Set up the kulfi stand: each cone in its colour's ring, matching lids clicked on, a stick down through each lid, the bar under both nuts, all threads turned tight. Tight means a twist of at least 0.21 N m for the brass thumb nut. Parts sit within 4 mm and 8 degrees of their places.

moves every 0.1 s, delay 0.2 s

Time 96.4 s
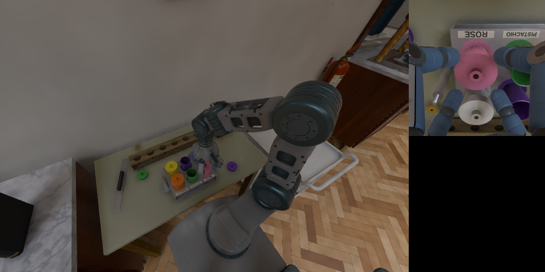C549 R502654343500600500404500528060t500460657i540500657m500539657r461500657e548548307

Rt500510502i494500501m500494501r506500501
Rt500510502
Rt500511501i494500501m500494501r506500501
Rt500511499i494500501m500494501r506500501
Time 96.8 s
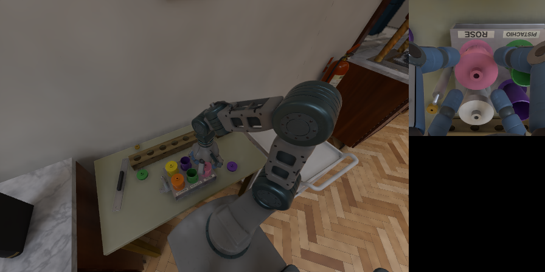C549 R502654343500600500404500528052t500465658i537500658m500536657r463500658e548548307

Ri493500501m500494501r507500501
Rt500505499i492500500m500493500r508500500
Ri491500499m500492499r508500499
Rm500493499
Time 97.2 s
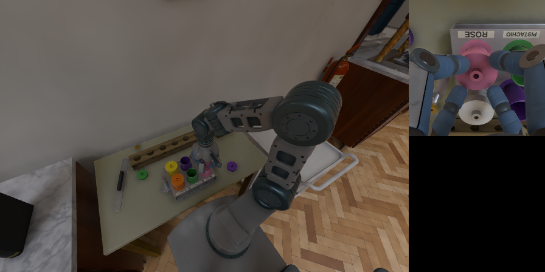C549 R502654343500600500404500528034t500477658i530500659m500530659r471500659e548548307

Ri496500499
hold
hold
hold
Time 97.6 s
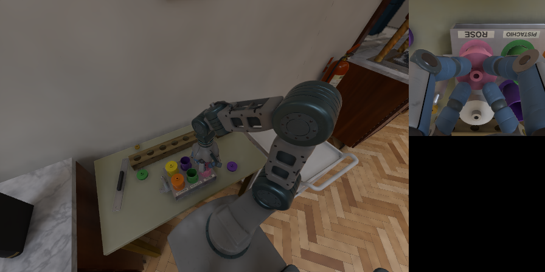C549 R502654343500600500404500528025t500478657i523500658m500522658r477500658e548548307

R500504500
R500508500
R500511500r501500500
R500516500m500501500
R501516500
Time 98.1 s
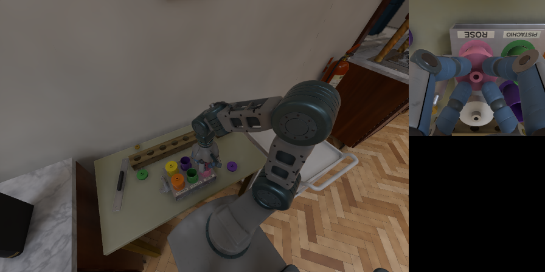C549 R501655343500600500404500528024t500478657i522500657m500521657r478500657e547548308

Rt500499501i500500501m500502501
Rt500499502i500500502m500503502r501500501
Ri499500502r501500502
R501514500t500499503i498500502r502500502
R501505500
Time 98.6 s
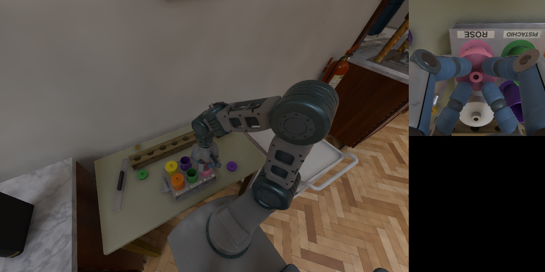C548 R501655344500600500404500528024t500478657i522500657m500522657r478500657e547548308

R501496500t500499500i501500500m500501500r500500499
R501495500t500499497i501500498m500499499r499500498
Rt500499497
R500498500t500500499i501500499
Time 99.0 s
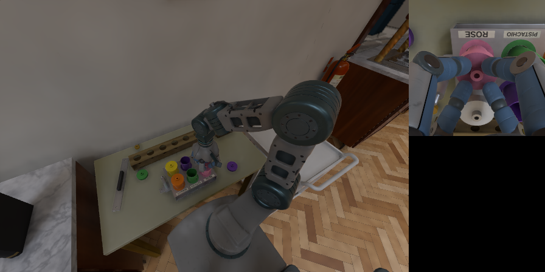C549 R502654343500600500404500528026t500478658i522500658m500523658r479500658e548548307

Rt500500501
Ri500500501r500500501
hold
R500499500t500493500i507500500m500507500r493500500
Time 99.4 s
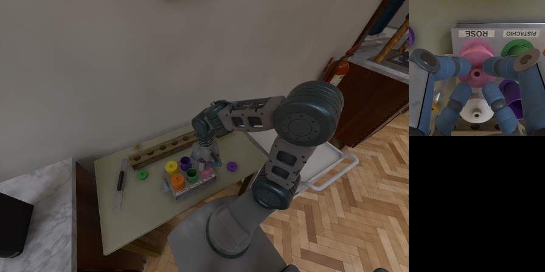C549 R502653343500600500404500528026t500478657i523500657m500522657r477500657e549548307

R502492501t500481500i519500500m500519500r482500500
R506485503r482500500
R519485507
R533490513
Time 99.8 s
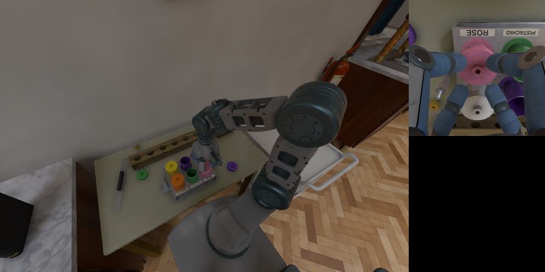C549 R503650344500600500404500528054t500463658i536500658m500536658r464500658e551547305

R545499517
R552508519
R551521519
R545533518
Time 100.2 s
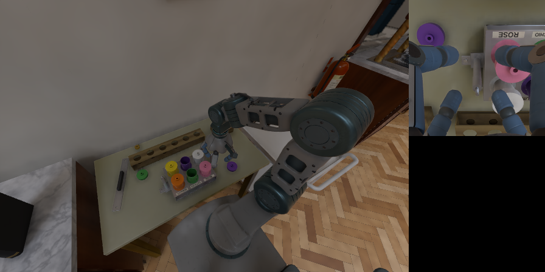C549 R521649351500600500404500528063t500459657i541500658m500541657r459500658e556547300

R534543514
R523548509e493510531
R513543504
R505533501
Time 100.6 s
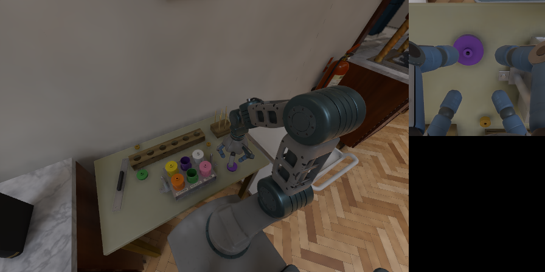C549 R536666356500600499404500528064t500459657i542500658m500541657r459500658e554549309

R500518501
hold
hold
hold
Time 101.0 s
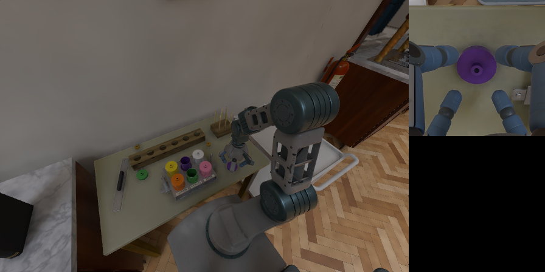C549 R538675357500600500404500528064t500459657i542500658m500541657r459500658e552552316

R500505501
R500510500
R499514500
R499514500
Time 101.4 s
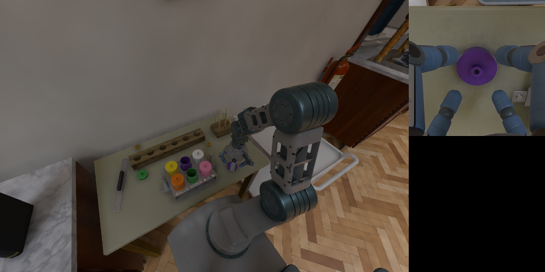C549 R538677357500600500404500528064t500459657i542500658m500541657r459500658e551553318

R500511500
R500507500
R500504500
hold
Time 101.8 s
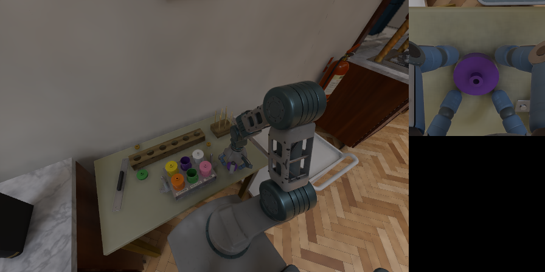C549 R537682357500600500404500528064t500459657i542500658m500541657r459500658e550555322

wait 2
Rt500505500i495500500m500495500r505500500
R500501500
Rt500505500i495500500m500495500r505500500
R500501500t500505500i495500500m500495500r505500500
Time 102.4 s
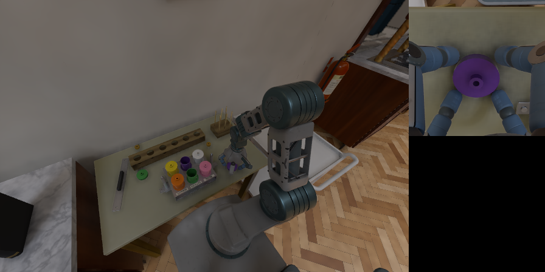C549 R537682357500600500404500528057t500462657i539500658m500538657r461500658e549555322

Rt500505500i495500500m500495500r505500500
Rt500501500i495500500m500499500r505500500
Rt500502499i498500499m500497499r503500499
Rt500505498i493500497m500492497r508500497
R500499500t500509497i488500496m500487496r512500496
R500487500t500509497i487500495m500486495r513500495
R498471500i488500496m500487496
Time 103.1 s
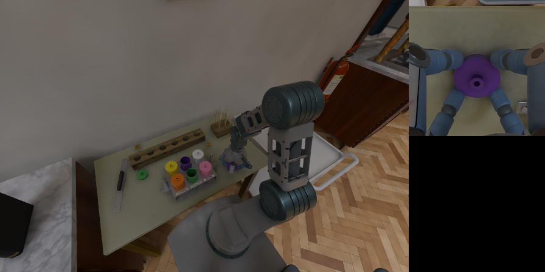C549 R537682357500600500404500528051t500466657i535500657m500535657r465500657e550555322

R492454499
R485444498
R473442498r512500496
R461447497
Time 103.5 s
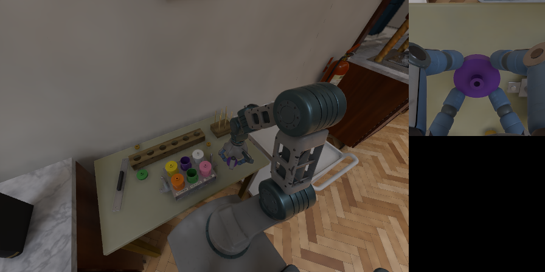C549 R534664357500600501404500528050t500466657i534500657m500535657r465500657e554549308

R450457496
R442467494
R436478493
R433487493
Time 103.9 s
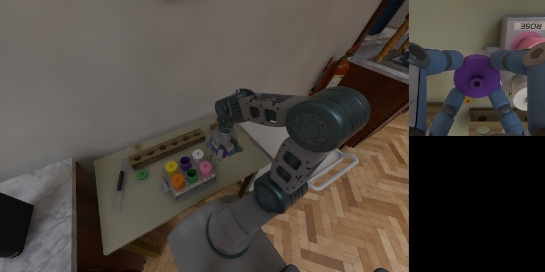C549 R514645355500600501404500528050t500466657i534500657m500535657r465500657e553547304

R433497494
R437505494
R451512495e466507518
R467515496500500501500
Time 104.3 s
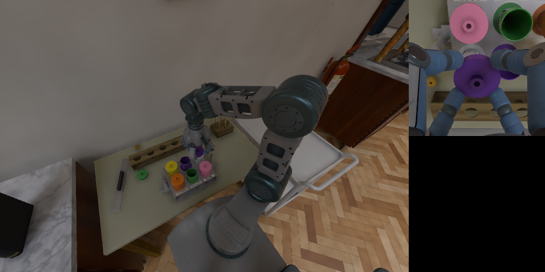C549 R486643352501600500404501528050t500466657i534500657m500535657r465500657e540548314

R485510497
hold
R500501501
R501500500
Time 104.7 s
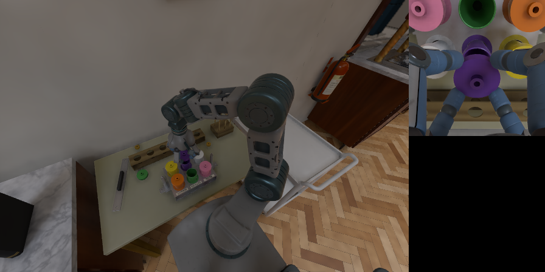C549 R477647351500600500404500528050t500466657i534500657m500535657r465500657e533550318

R500501500
R501507500
R502514501500500501500
R501519501
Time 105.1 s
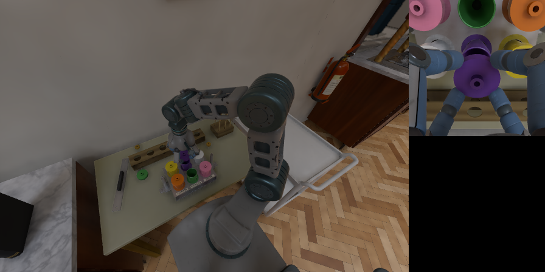C549 R477648351500600500404500528050t500466657i534500657m500535657r465500657e532550318

R500521500
R500519500
R500513500
R500508500
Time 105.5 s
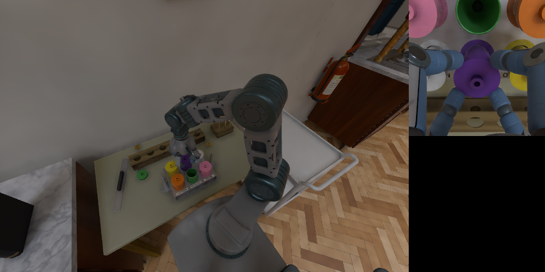C549 R478657351499600500404499528050t500466657i534500657m500535657r465500657e529552320

R500505500
hold
hold
R500500500t500506498i491500497m500490497r509500497
R500497500t500502499i497500499m500497499r503500499
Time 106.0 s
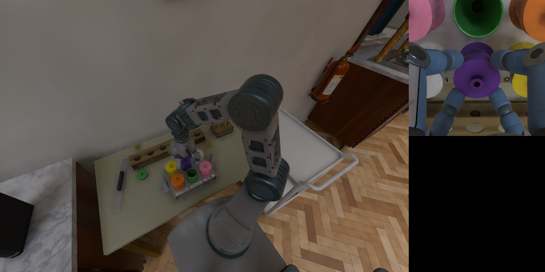C549 R478659351499600500404499528050t500466657i534500657m500535657r465500657e528552321

R499491500500500499500t500499500i501500500m500501500r499500500
R499487500t500497500i503500500m500503500r497500500
R500491500t500496500i504500500m500504500r496500500
R500497500
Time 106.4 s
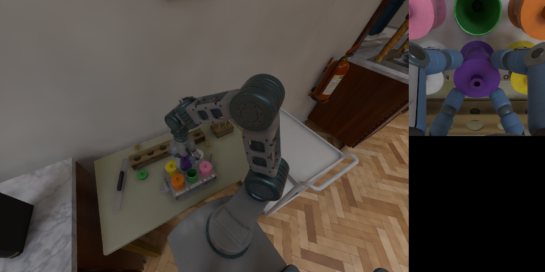C549 R477655351500600500404500528054t500464657i536500657m500537657r463500657e530551320

Rt500497500i503500500
hold
Rt500511501i494500502m500493501r507500501
Rt500510502i494500502m500494502r506500502
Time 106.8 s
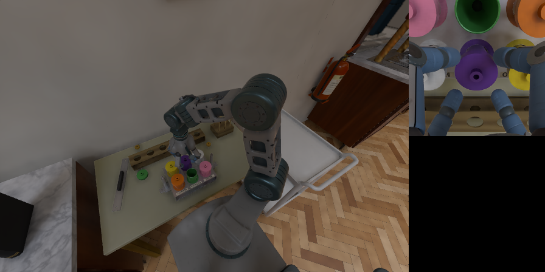C549 R477655351500600500404500528060t500460657i539500657m500540657r460500657e530551320

Rt500511501
Rt500510499i492500500m500493500r507500500
Ri491500499m500491499r508500499
Ri491500499m500491499r509500499
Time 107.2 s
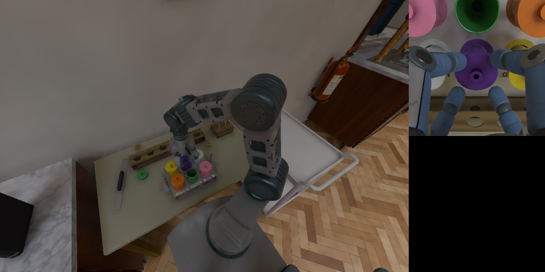C549 R477655351500600500404500528041t500473658i533500659m500533659r467500659e530551320

Ri492500499m500492499r508500499
Ri495500499r506500499
hold
hold
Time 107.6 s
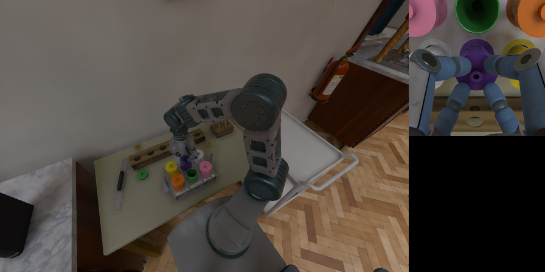C549 R477655351500600500404500528027t500478657i523500658m500524658r476500658e530551320

R500504500
R500508500
R500511500
R501516500m500499500
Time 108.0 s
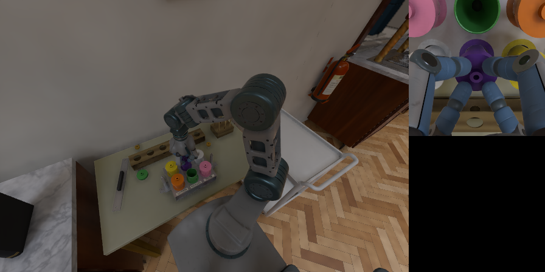C549 R477655351500600500404500528026t500478657i522500657m500522658r478500657e529551320

R501516500t500500501r500500501
Ri500500501
Rt500501502i499500502
Rm500498501r501500502
R501514500t500501503i498500502
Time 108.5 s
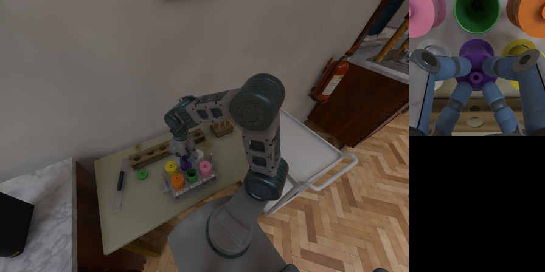C549 R477656352499600501404499528026t500478657i522500657m500522657r478500657e529551321

R501505500t500500499i500500499m500499500r500500499
R501497500m500500499
R500495500t500498497i503500499r497500499
Rt500499499i501500499r499500499
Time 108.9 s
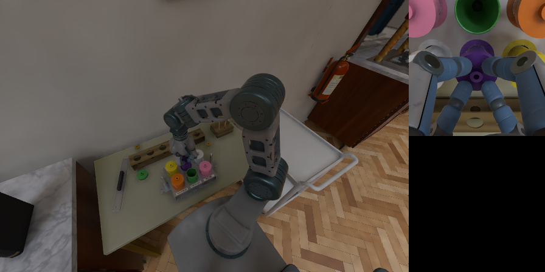C549 R478655351501600500404501528023t500479658i521500658m500521658r478500658e530551320

R500498500i501500500r500500501
Rt500500501i499500500r501500500
hold
R499499500t500493501i507500500m500508500r493500500
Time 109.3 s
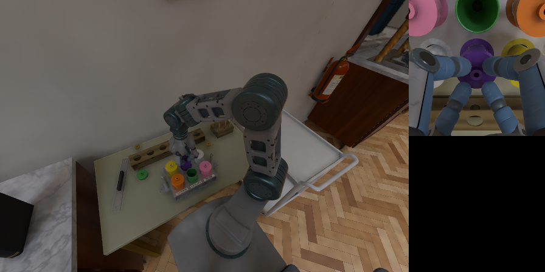C549 R478654351500600500404500528025t500477656i523500657m500522657r477500657e530551319

R493490499t500481500i519500500m500520500r481500500
R483482498t500482500
R466485497500501500500
R449493495500502500500
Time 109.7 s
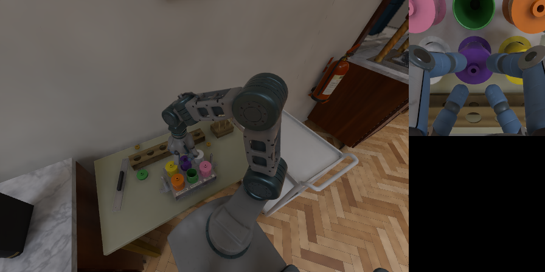C549 R474649351500600500404500528054t500463657i536500657m500536657r464500658e529551319

R439504494
R437512493500501500500
R438518494500502501500e447522512
R439523494500502501500
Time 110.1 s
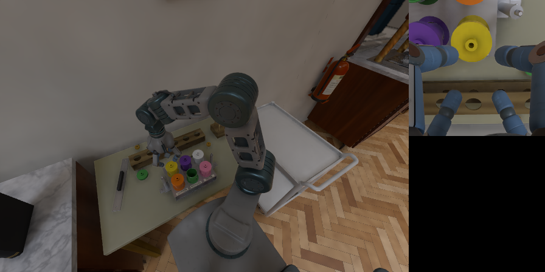C549 R450650348501600500405501530064t500458657i541500657m500542657r459500657e511555325

R444530493
R450534495501501501500
R465534497
R480529498
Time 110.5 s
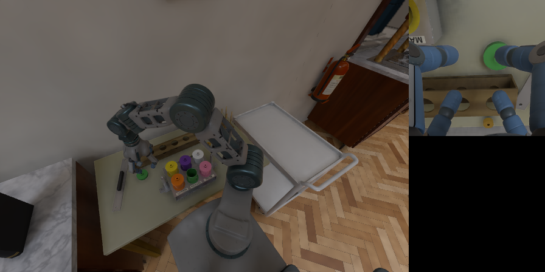C549 R426662346501600500405501532064t500458657i541500657m500542657r459500657e488565329

R492517500500501501500
R498506501
hold
hold
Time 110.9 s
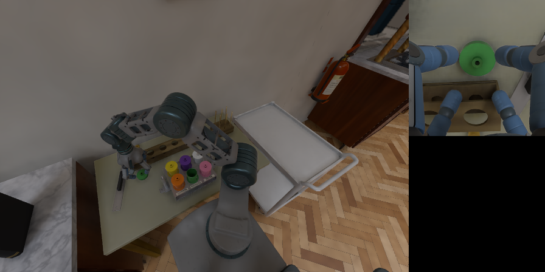C549 R420670345501600500406501534064t500458657i541500657m500542657r459500657e481570330

R510503496
R520506492
R524509491
R521512492
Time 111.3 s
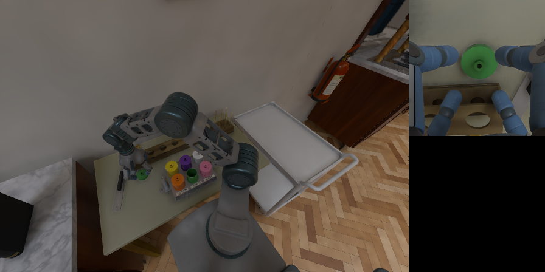C549 R424671344500600500406500533064t500458657i541500657m500542657r459500657e484569329

R513512496
R505511499
R500509500
R500507499
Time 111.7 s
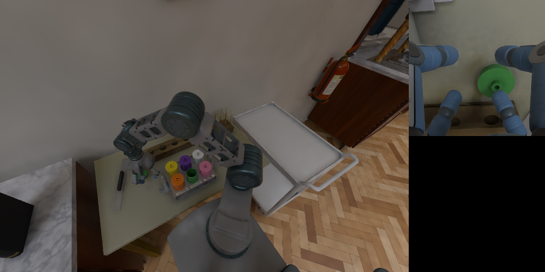C549 R430676342500600500406500533064t500458657i541500657m500542657r459500657e487568328

R500503495
R501502490
R500502488m500500501
R500502488
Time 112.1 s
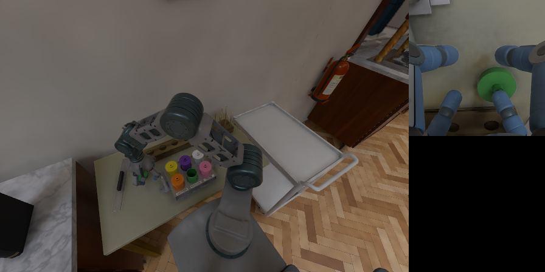C549 R430677340499600500406499534064t500458657i541500657m500541657r459500657e486569327

R500502492
R500501496
R501494499
R501488499
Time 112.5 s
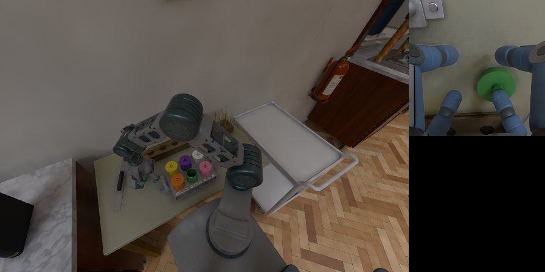C549 R430677337499600500406499534063t500458657i541500657m500541657r459500657e486568326

R500490500
hold
hold
hold
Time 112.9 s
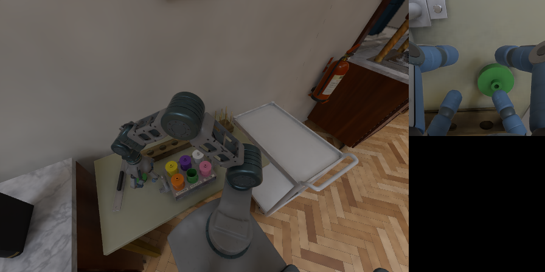C549 R430674337500600500406500533064t500458657i541500657m500542658r459500657e488567326

R491499503500501500500e497506501
R481499506500503500500
R477502508500503500500
R478505508500503500500
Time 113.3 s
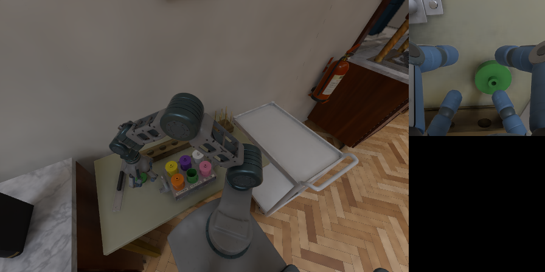C549 R426674338500600500406500535064t500458657i541500657m500542658r459500657e485569326

R487504505
hold
hold
hold
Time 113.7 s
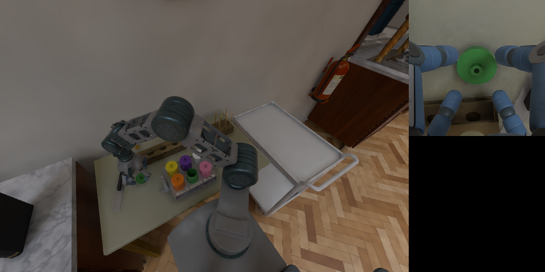C549 R420675340501600500407501538064t500458657i541500657m500542658r459500657e480572328

R500505500
R500510500
R501513500
R501513500
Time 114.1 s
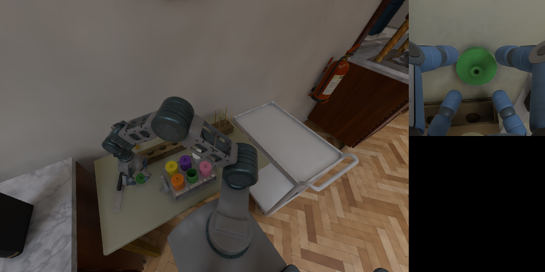C549 R420677340500600500407500538064t500458657i541500657m500542658r459500657e479573328

R500511500
R500508500
R500504500
hold
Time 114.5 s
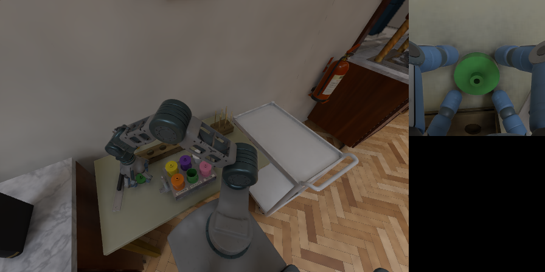C549 R420682340500600500407500538064t500458657i541500657m500542658r459500657e478575328

hold
R500501500t500505500i496500500m500494500r505500500
hold
Ri496500500r505500500
Rt500505500i496500500m500494499r505500500
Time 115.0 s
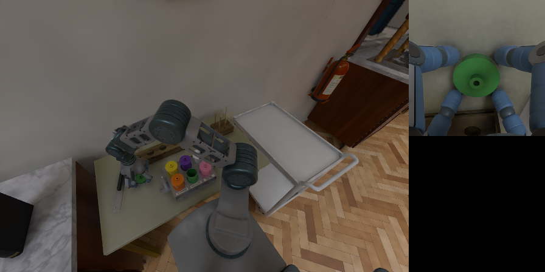C549 R420682340500600500407500538058t500462657i539500657m500539658r462500657e478575328

Ri496500500m500494499r505500500
Rt500505500i496500500m500494500r505500500
Rt500501499i498500499m500497499r503500499
Rt500504498i493500498m500492497r507500497
R500499500t500507497i488500496m500487495r512500495
R502487500t500508497r513500495
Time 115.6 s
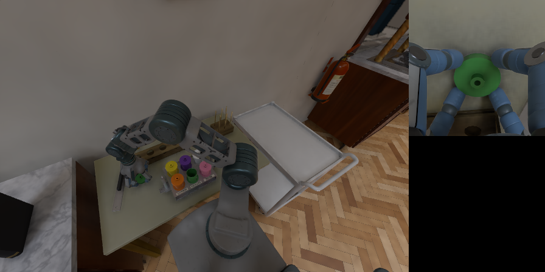C549 R420682340500600500407500538052t500465658i536500657m500536658r465500658e478575328

R504471500r512500496
R513457499
R523448498500499500500t500507498
R537449497500498500500
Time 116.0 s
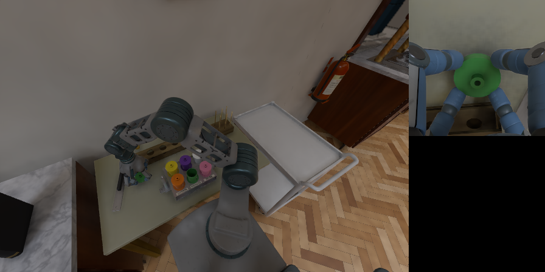C549 R422674340500600500407500538050t500466657i535500657m500535657r466500657e484568327

R548455497500498500500
R556464496500498499500
R561472495500497499500
R563480495499497499500
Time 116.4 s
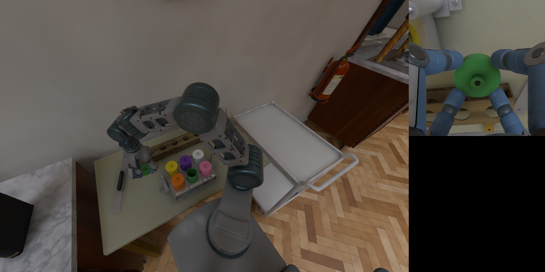C549 R439653339499600501407499535050t500466657i535500657m500535657r466500657e506556323

R565486495499497499500
R566493495500497499500
R563498494500497499500
R551502495499497499500e539497479
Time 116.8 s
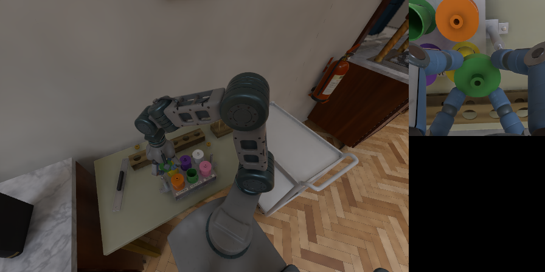C549 R466645337499600500405499531050t500466657i535500657m500535657r466500657e532549316

R537505497
R520505498
R506502500
R500501501500500499500
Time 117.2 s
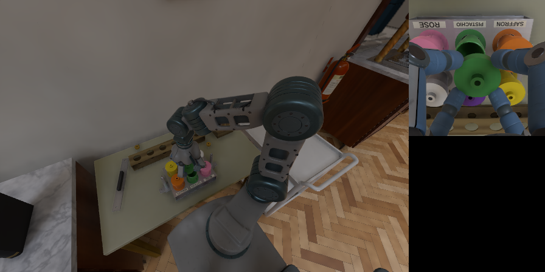C549 R486646335499600500404499528050t500466657i535500657m500535657r466500657e544548309

R500500500
hold
R500501500
R500507501
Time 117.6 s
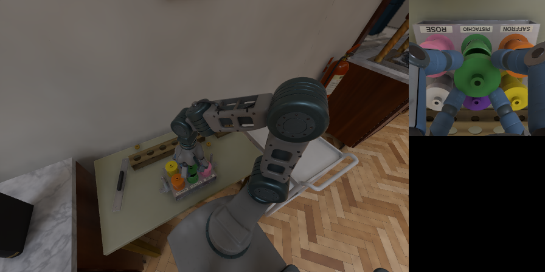C549 R486647335500600500404500528050t500466657i535500657m500535657r466500657e545548309

R500514501499500500500
R500519501
R500521500
R500518499
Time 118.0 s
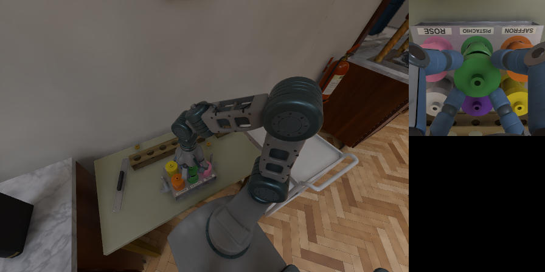C549 R486652335500600499404500528050t500466657i535500657m500535657r466500657e542548310

R500513500
R500508500
R500505500
R501503500
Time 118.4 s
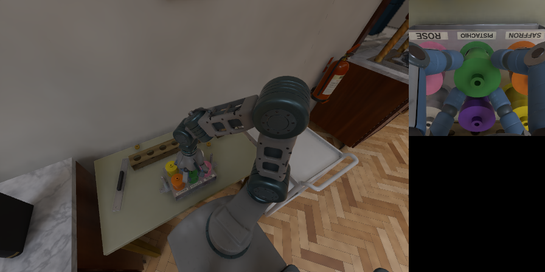C549 R486658335500600499404500528050t500466657i535500657m500535657r466500657e538549312

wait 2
R501500500t500503499i494500498m500494498r506500498
R500496500t500499500i501500500m500499500r501500500
R500491499t500498500i502500500m500502500r498500500
R499487499501500500500t500496500i504500500m500504500r496500500
